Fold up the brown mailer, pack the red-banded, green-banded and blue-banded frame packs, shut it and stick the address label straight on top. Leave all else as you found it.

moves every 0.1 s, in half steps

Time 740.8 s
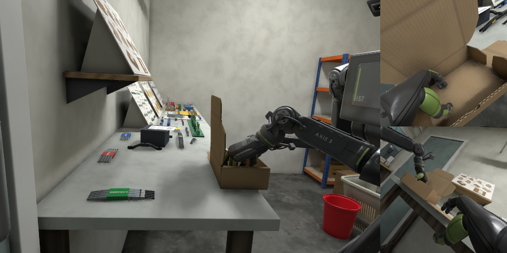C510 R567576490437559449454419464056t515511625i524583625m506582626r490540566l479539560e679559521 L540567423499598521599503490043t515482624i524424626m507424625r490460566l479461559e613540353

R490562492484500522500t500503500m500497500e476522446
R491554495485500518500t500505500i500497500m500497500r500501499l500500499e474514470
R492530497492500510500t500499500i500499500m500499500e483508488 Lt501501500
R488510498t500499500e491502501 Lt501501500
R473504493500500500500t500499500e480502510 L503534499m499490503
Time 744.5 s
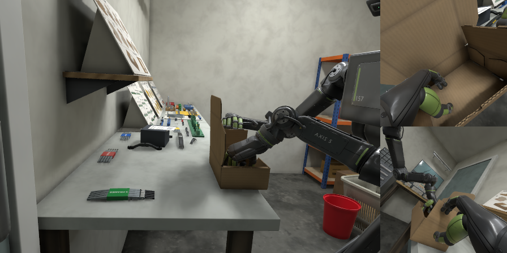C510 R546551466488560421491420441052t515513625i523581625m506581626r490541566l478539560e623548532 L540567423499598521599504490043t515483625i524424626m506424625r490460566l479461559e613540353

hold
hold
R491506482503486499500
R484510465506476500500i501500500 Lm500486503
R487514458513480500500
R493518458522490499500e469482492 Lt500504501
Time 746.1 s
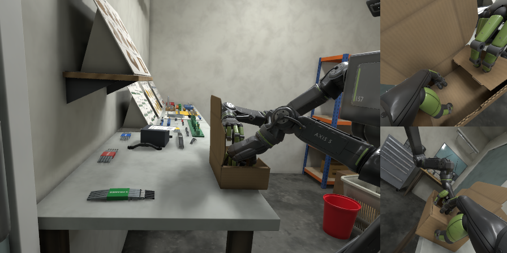C510 R545558456500587450499450413045t515517625i524575626m506581626r490541566l478539560e608539531 L540567423499598521599504490043t515482624i524424626m506423625r490460566l479461559e613540353

R497506491534502501500t501509498i499498499m500493499r500500498l501500498
R497504495532502500500t501508499r500500497
R497502497530500499500l500500498
R496500499528500499500i500497500
R497500501527500501500 Lt500505500
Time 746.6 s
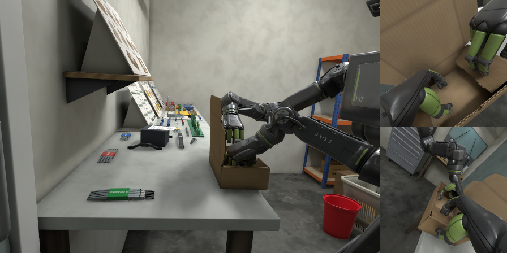C510 R545559455500597478499478403038t515521624i523574625m506576625r491540564l479539557e602532530 L540567423499598521599504490043t515482624i524424626m506423625r490460566l479461559e613540353

R497500501525500500500i500497500m500496499
R497500503523500499500t500504500
R496500505522500499500
R496500505521500501500
R496502507519500500500
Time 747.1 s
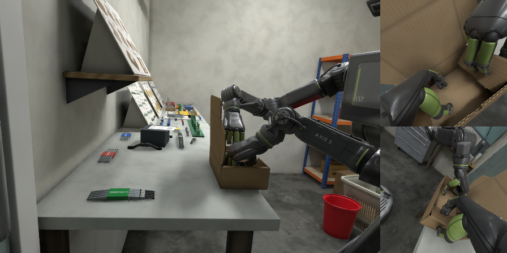C510 R545559456500600499499499400033t516526624i523573625m506576625r491540563l479539557e597527528 L540567423498598521599504490044t515483624i524424626m506424625r490460566l479461559e613540353

R496504505515500499500m500497500 Lt499504501
R496504505509502499500
R497506501506500500500
R497506501 Lm499486504
hold
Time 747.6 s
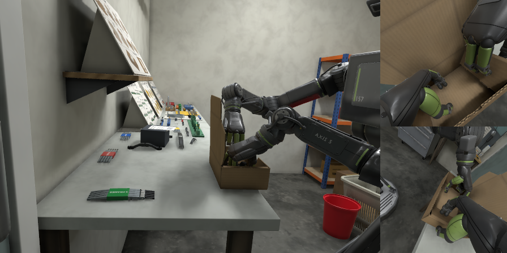C510 R545560457500600507499507400032t516526624i523572625m507575625r491540563l479539557e595526526 L540567423498598521599504490043t515483624i524424626m506424625r490460566l479461559e613540353

R497500501 L498500499500500500500
hold
Lt500500501m500490502
Lt500497500m500497500
L504506499m500499500
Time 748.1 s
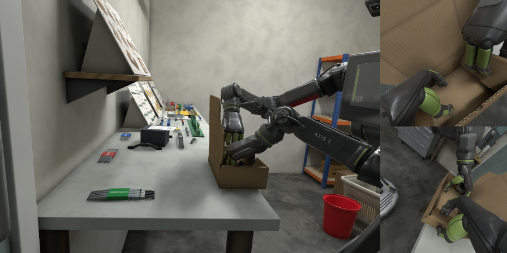C510 R544560457500600507499507400031t516526624i523571625m506574625r491540563l479539557e595525527 L539566424497598521599505490051t515485625i524424626m506414628r490460566l479461559e613540353

Lm500501499
Lt500499499m500503499l500501501
L504510499501500496500m500505499
R505500504 L508526501501500492500m500507499
R507500504500502500500 L511538499499500489500m500508498
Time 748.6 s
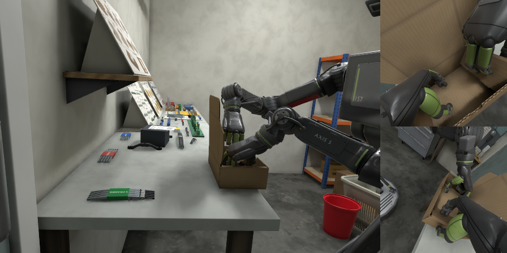C510 R545559457500600507499507400031t516526624i523571625m506574625r491540563l479539557e595526527 L539567424497598522599505490048t515483624i524424626m506415626r490460566l479461560e613540353

R506504502502502501500 L511538499t500497500i500501500m500504499l500500499
R501508498504500499500 L511538499t501490499i499505499m500508498r500500498l501499498
R499510496 Lt502482497i499509498m499511498r500500497l501500497
R497510495 Lt502479496i499509498m499513498r500500497l501500497
R498512499 Lt502482497i500505499r500500497l501500497
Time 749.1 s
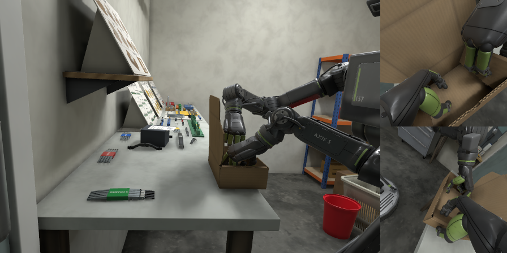C510 R546561457500600509499509400031t515526624i523571625m506574625r491540563l479539557e595526526 L540568424500598521599503489027t515470622i523434624m506423622r490460563l479461557e613540354

R497512501 Lt501490499i500499501m500506501r500500497
Rt500503499i500497500m500496500 Lt500505502i500495501m500503503r500500497l500500498
R501504498 Lt499510503i500494501r500500497l500500498
Rt500503500 Lt499512503i500495501m500500503l500499498
Rt500503500 Lt499513503i501497501m500499503r500499498
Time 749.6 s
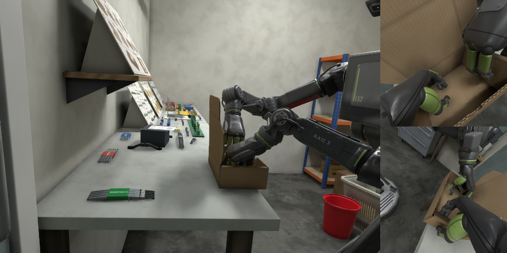C510 R545562457500600509499509400028t515527624i523569625m506571625r491540563l479539557e595526526 L539568424498598521599504490023t517465621i523428625m507427622r490460559l479460553e613540354

R500500500t500505500i500498500m500498500 Lt499514503i501498500m500498503r500498500l500499500
Rt500506499m500497500r499500499 Lt498515503i500497500r500499501l500500502
R499500502t500507499i500496500m500495499l500501499 Lm499497503r500500503
R501498503t501508498i500495499m500494498 Lr500500503l500501503
R499498502t501509498i500494499m499494498r500501499 Lt498515503r500500503
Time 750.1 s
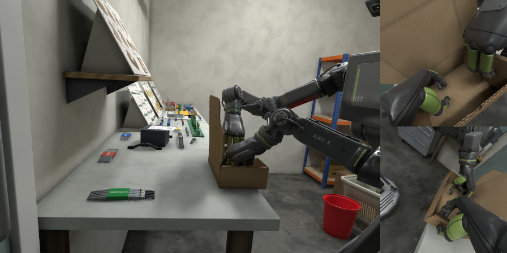C510 R545562458500600509499509400022t516530623i524567625m507569624r490540562l478540556e596526527 L539568424498598522599504490026t516467621i523425625m506427622r490459562l478461556e613540354

Rt501510498i499494499m499494499 Lm500497503l500500502
R501498498t501510497i499494499 Lr500500502
Rt500512497i499493499m500495499r500500499l500500499
Rt501513496i499493498m500494498 Ll501500501
Rt501515496i499493498m500494498r500500499
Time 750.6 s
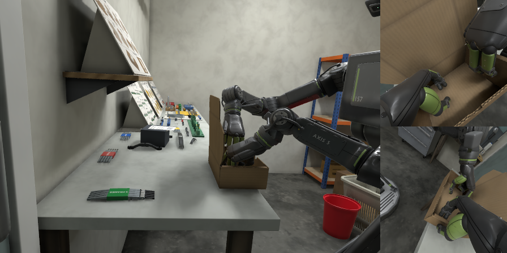C510 R545562458500600509499509400017t516532623i523563625m506565624r490541561l478540555e596526527 L539568424498598521599504490027t516468621i523425625m506427622r490459564l479460558e613540354

R501496498t501516495i499492498m500494498l501500499
R501494498t501517494m500493498r500501499
R500492500t501518494i499491498m500492498
R500492500t501520493i499490497m500491497 Lr500501501
R500490500t501521492i499489496m499490496r500500499l500500499
R500488500t502522492i499488496m499489496
R500486500t502523491i498488496m499489496r500500499
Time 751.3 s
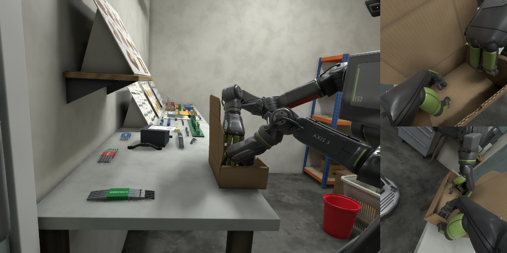C510 R545561458500600509499509400014t516534624i524562625m506564625r490541560l479540554e596526527 L539568424499598522599504490027t516468621i523425625m507427622r490460565l479460558e613540354

R501486498t502524490i498488496m500488495
Rt502525490i498486496m499487495r500501499l500501499
Rt502526489i498486495
R500490500t502528488i498485495m499486494
hold
Rt503530486i498484494m500485493r500500499
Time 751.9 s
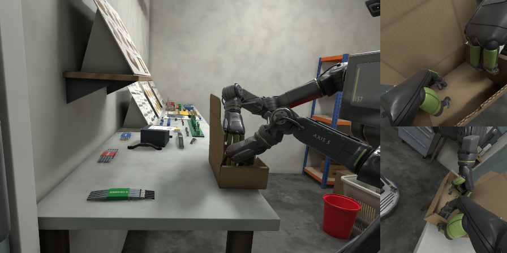C510 R545560458500600508499508400013t516534624i524562625m506564625r490542559l478541553e595526527 L539567424499598522599504490027t516468621i523425625m507427622r490460565l479460558e613540354

R500492500
Rt503531485i497483493m499484493l500500499
hold
Rt503533484i496482493m498483492r500501499
hold
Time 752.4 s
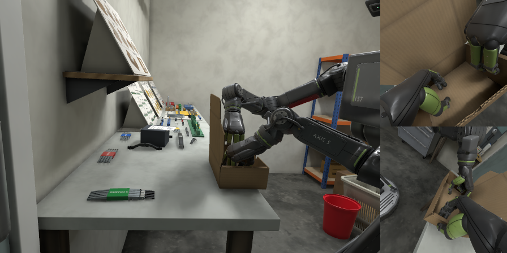C510 R545560458500600509499509400012t516535624i524561625m507563625r490542558l478541552e596526527 L539567424499598522599504490027t516468621i523425625m507427622r490460565l479460558e613540354

Rt503534482i496481492
Rt504536481i497481492m499483492r499500499
hold
hold
R500494494504500499500
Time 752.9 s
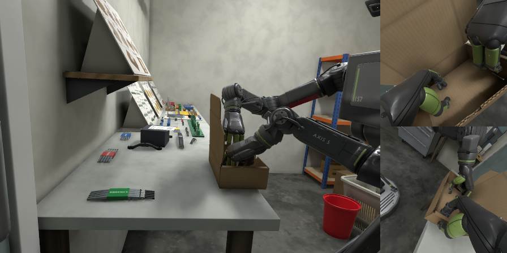C510 R545560459500600509499509400003t516539623i523556624m508558623r489543557l478541552e596526528 L539567424499598522599504490027t516468621i523425625m506427622r490460565l479460558e613540354

R501496492510500501500
R501496492516500501500
R501496490518500502500t503534481m498487494l500501499
R501498490518500502500
R501498492516500501500
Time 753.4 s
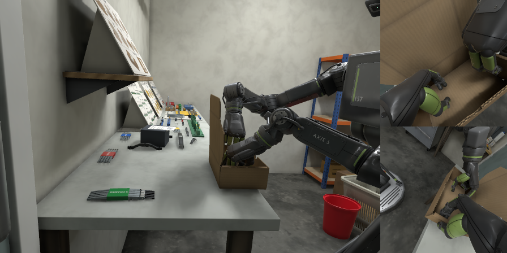C510 R545561459499598522498522403004t516538623i523556624m507557623r489543556l478542551e593523524 L539568424499598522599504490027t516468621i523425625m506427622r490460565l479460558e613540354

R501498492518500502500
R501498492518500502500
R501498492515500501500
hold
hold
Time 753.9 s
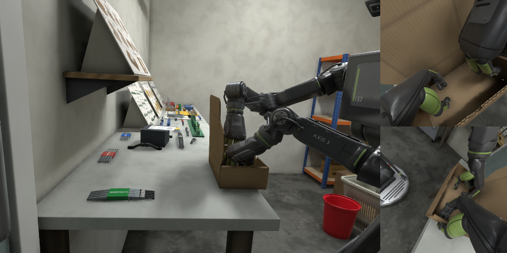C510 R545561458498594533498533406005t516537624i523555624m507557623r489543556l478542551e590522521 L539568424499598521599504490027t516468621i523425625m506427622r490460565l479460558e613540354

Ri497486494m498488495l501500500
hold
hold
R499498496494500500500t503534482i498487495m499489495
R500498500485500499500t503530485i498489496m499491496
R500498500482500498500t502528487i498491496m499493497
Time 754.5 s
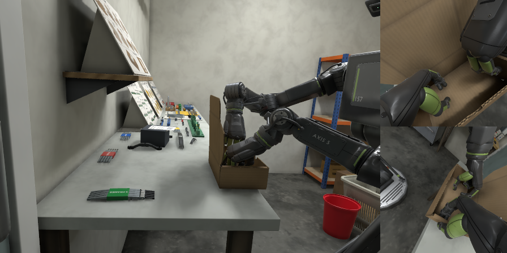C510 R545562459499596526499526404004t516537623i523556624m507557623r489543556l478542551e592523523 L539568424499598521599504490027t516469622i523425625m506427622r490460565l479460558e613540354

R499498502480500498500t502525489i499491497m499494498
R499500502477500499500t501524489i499492497
R499502502479502499500t501523490m500495498
R499502502487502500500t501522491
Ri499492497
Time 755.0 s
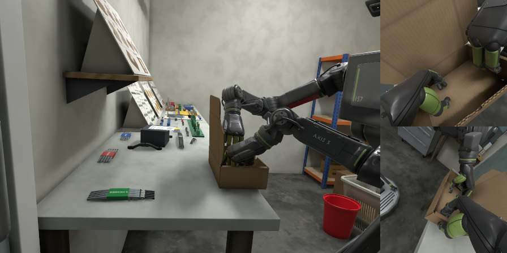C510 R545562459500600509498509400004t516538623i523557624m507558624r489543556l478542551e596526528 L539568424499598521599504490027t516468621i523425625m506427622r490460565l479460558e613540354

Rt501521491
hold
hold
R501508498
R501514498t500520491m499495498
R501518498
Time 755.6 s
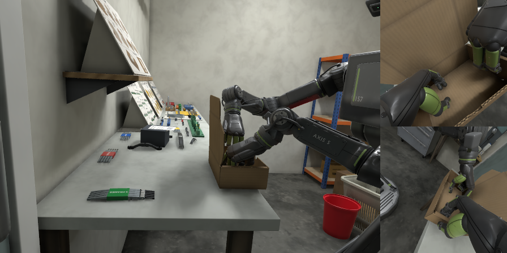C510 R545562459499600508498508400004t516538623i524557624m507558624r489543556l478542551e596527528 L539568424499598521599504490027t516469622i523425625m506427622r490460565l479460558e613540354

R501524498
R501528498t500519492i498493497
R500532500t502519493i498493497m500493497
R500536500
R500534500
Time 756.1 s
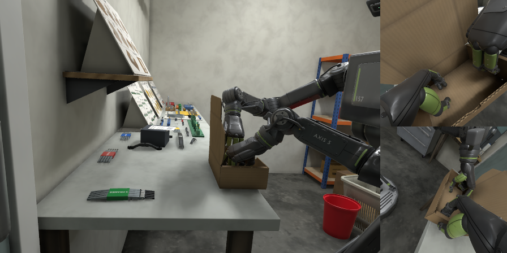C510 R545564459499600508498508400004t515537623i522556624m507557623r489543556l478542551e597527528 L539568424498598521599504490028t516469622i523425625m506426622r490460565l479460558e613540354

R502532501
R502534501
R502536501
R502538501
R502540501
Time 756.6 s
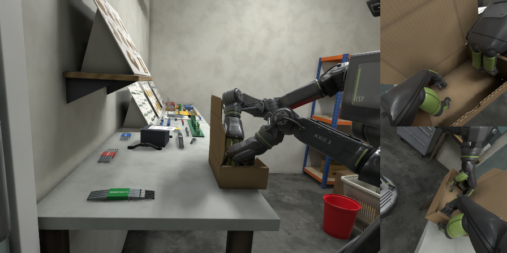C510 R545565459498600508498508400004t515536624i522555623m507556622r489543555l478542551e597528527 L540568424498598521599504490029t516469622i523425625m506426622r490460565l479460558e613540354

R501540503
R503542503
hold
R503542503503500492500
hold
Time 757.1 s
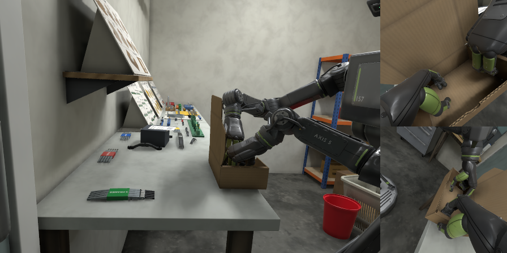C510 R545565459497600508498507400004t515536624i522555623m507556622r489543555l478542551e597528527 L540568424498598521599504490029t516469622i523425625m506425622r490460565l479460558e613540354

hold
hold
R503542503
R503540503 L507526498
R504532501501500496500 L505512497499500496500
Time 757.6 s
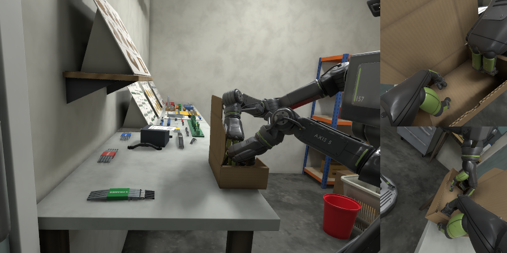C510 R545565459497600508498507400004t515536624i522555623m507556622r489543555l478542551e597528527 L540568424499598521599504490030t516470622i523425625m506425623r490460565l479460558e613540354

R504522501 L504492499
R504514501501500498500 L506460500501500498500
R504508499 L506426502t500505501i501499501m500500501r500500501l500500501
R504508499 L506410500t500502500i501499500
L512412496
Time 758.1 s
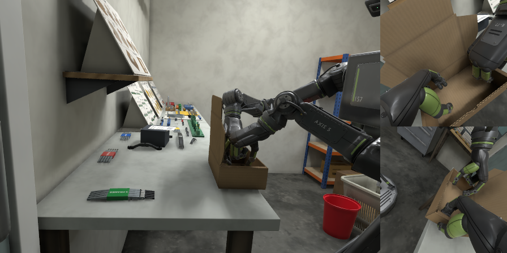C510 R544565458497600507499507400004t515537624i522556623m507557623r489543556l478542551e598528528 L541555424499598521599503490043t515482625i524424626m506424625r490460566l479460559e609536354

L518420485500504500500e480464483
L522434465497510501500
L533456439495516503500
L542476417492520504500
L545484408492524504500
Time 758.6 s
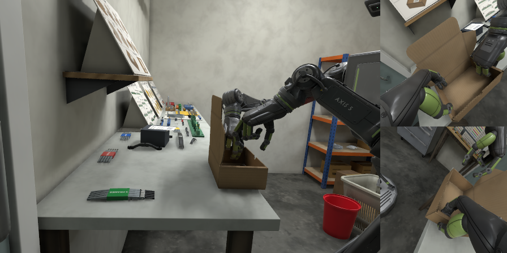C510 R544565459497600507499507400004t515537624i522556624m507557623r489543556l478542551e598528528 L548541411499598517598505479043t515482624i524424625m506424625r490460566l479460559e612529341

L545486403492526504500
L543490403492528504500
L540496404492530504500
L537502401494532504500
L535504400495534503500
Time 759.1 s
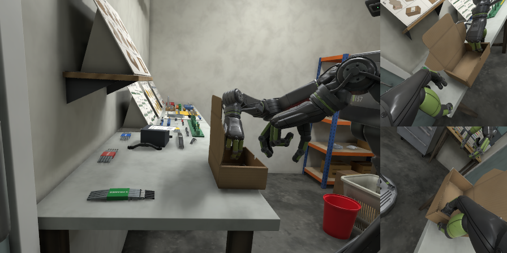C510 R544565458497600507499507400004t515537624i522556624m507557623r489543556l478542551e598528528 L559539385498599511588507453043t515482624i524424625m506424625r490460566l479460559e634520320

L533506399495534503500
L533506399495534503500
L535506402495536503500
L535506402497536503500
L535506402497536503500
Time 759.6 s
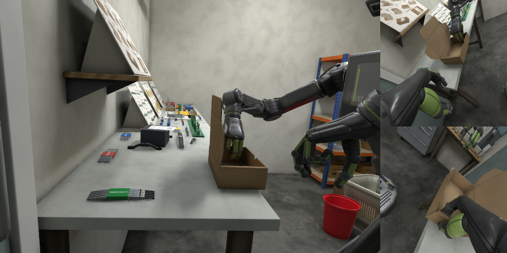C510 R544565458497600507499507400004t515537624i522556624m507557623r489543556l478542551e598528528 L568541357498600507568507427043t515482624i524424625m506424625r490460566l479460559e653505309

L530504417497530503500
L516500457497516501500
L505498491
L501498503498502499500
hold
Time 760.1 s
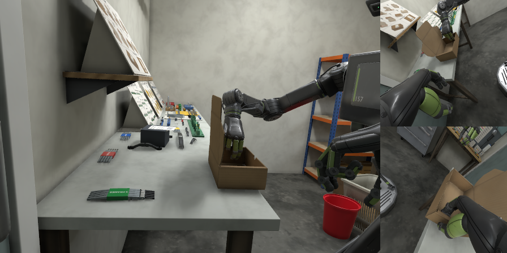C510 R544565458497600507499507400004t515537624i522556624m507557623r489543556l478542551e598528528 L571542345497600506558507419043t515482624i524424625m506424625r490460566l479460559e657500308

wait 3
Lt500502501i499497501m500499500
Lt500510502i499488502m500493501r500503508l500500502
Lt500520501i498480501m499482501r498495533l501502521
Lt500524498i498480499m498476500r497467552l498484544
Lt500519497i498484497m498479499r492437543l493448543
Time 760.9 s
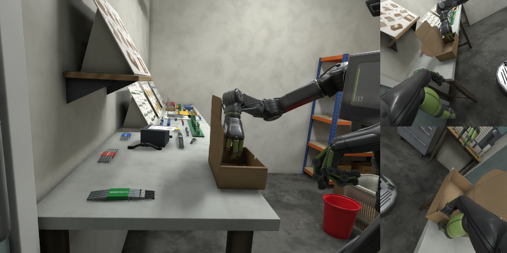C510 R544565458497600507499507400004t515537624i522556624m507557623r489543556l478542551e598528528 L571542345497600506557506418082t515502626i522404627m506406627r488454603l480462585e657500308

Li499491498r498442520l491441521
Lm499495499r502466501l496458499
Lr503487498l500484495
Li500499500l501492496
Ll500495497 B506501500
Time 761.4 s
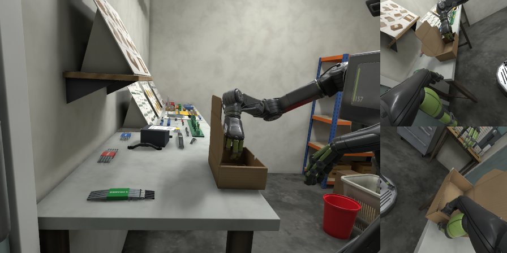C510 R544565458497600507499507400004t515537624i522556624m507557623r489543556l478542551e598528528 L571542345497600506557506418096t515512623i521395625m504394625r487393622l472399604e657500308

B517503501
Rt502519492i499492497m499493497 B530505502
B540506503
B545507503
B542507503
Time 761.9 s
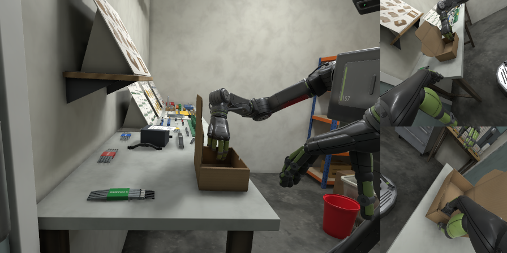C510 R528565453497600507500507400004t516537623i523556624m506557623r489543556l478542551e580528524 L555542341497600506558506419096t515512623i521394624m504394625r488393622l473398604e641501304

B535506503
B523503502
hold
hold
hold
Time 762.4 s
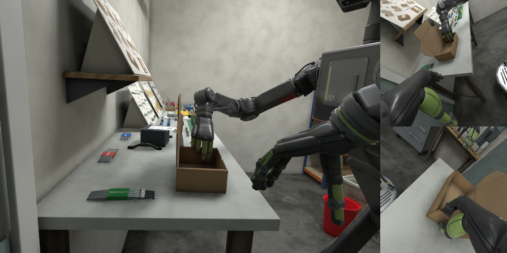C510 R518565451497600507500507400004t516537623i523556624m506556623r489543556l478542551e570528522 L546542338498600506558506419096t515512623i521394624m504394625r488393622l473398604e633499302

hold
hold
hold
hold
hold
